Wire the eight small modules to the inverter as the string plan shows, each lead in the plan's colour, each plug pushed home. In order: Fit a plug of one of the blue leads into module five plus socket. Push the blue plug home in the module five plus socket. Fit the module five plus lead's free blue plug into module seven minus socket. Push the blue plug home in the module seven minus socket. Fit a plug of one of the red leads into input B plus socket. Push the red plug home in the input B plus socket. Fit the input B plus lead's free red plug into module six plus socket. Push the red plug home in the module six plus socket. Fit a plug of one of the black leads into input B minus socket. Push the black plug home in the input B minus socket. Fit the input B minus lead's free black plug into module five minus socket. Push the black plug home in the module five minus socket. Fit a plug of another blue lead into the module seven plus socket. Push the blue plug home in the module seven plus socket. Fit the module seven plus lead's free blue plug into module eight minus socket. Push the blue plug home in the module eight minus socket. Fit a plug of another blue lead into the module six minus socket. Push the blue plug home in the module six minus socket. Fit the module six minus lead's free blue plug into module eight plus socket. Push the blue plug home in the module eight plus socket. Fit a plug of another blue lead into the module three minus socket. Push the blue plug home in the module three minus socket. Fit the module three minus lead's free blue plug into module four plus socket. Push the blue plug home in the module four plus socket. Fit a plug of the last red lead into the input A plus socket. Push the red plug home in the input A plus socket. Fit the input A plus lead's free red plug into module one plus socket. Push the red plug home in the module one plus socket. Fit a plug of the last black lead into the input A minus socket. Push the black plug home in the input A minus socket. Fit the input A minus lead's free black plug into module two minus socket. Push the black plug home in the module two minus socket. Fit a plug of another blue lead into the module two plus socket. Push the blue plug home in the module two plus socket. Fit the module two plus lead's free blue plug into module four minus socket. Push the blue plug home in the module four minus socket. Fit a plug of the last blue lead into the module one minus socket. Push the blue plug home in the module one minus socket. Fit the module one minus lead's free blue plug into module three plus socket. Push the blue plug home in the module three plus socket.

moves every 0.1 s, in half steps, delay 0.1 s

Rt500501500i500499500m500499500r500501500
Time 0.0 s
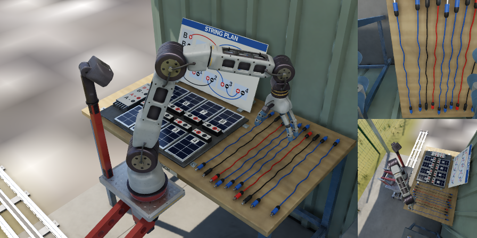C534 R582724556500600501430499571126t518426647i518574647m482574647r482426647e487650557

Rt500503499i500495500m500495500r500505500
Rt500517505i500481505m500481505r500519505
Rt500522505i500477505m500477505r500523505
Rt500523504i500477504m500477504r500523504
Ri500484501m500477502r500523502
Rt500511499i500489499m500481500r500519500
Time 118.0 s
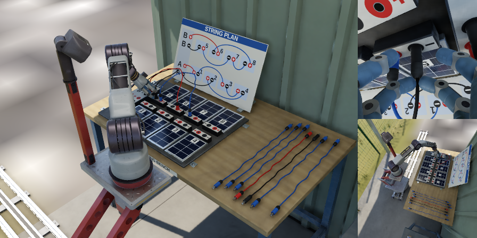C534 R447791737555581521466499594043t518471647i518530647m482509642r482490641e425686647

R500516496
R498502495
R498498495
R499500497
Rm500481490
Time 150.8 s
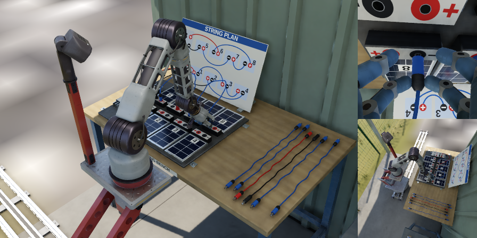C534 R521793663539581545423501564043t518471647i518530647m482517644r482484644e484650615

Rm500506501r500494501
Rm500501503r500498503
Rm500498504r500501504
R500500500
hold
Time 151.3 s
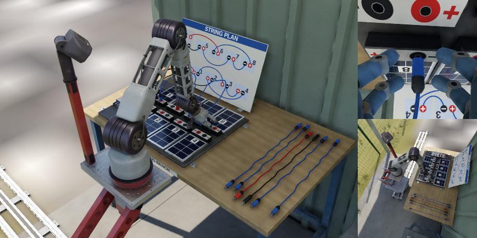C534 R521793663538581545423501564043t518471647i518530647m482525645r482475645e484650615

hold
hold
R500478500499500502500
R499460502498500504500
R500466500
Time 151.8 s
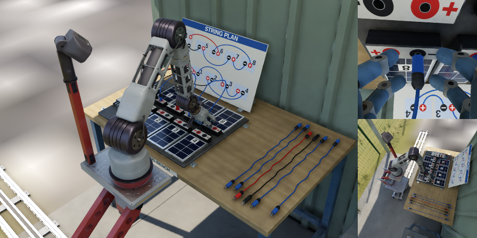C534 R521790663538581545423500564043t518471647i518530647m482523646r482477646e484649614

R500488500
hold
hold
Rm500492500r500509500
Rm500480493r500520493
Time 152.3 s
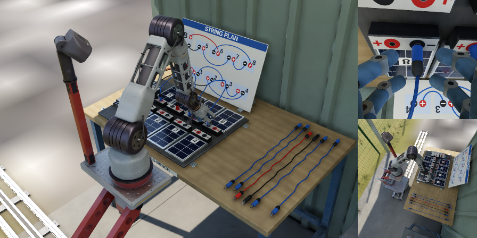C534 R520787663537582544423500564043t518471647i518530647m482523646r482477646e482645612

Rm500480493r500520493
Rm500481491r500519491
Rm500482490r500518490
Rr500518490
Rm500482490r500518490
